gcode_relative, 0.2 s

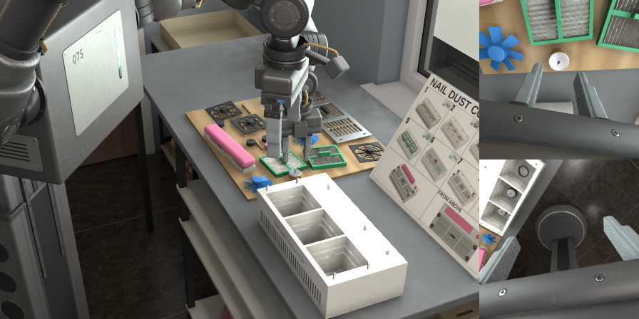R 518 -99 434, 0 0 -100, 0 -100 0, 110. L 428 377 82, 0 0 -100, 91 42 0, 41. Base. Camera 752 -1014 988, -27 80 -54, 95 31 -1

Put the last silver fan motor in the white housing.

T2 G91 G1 X-0.1 Y0.3 Z-19.2
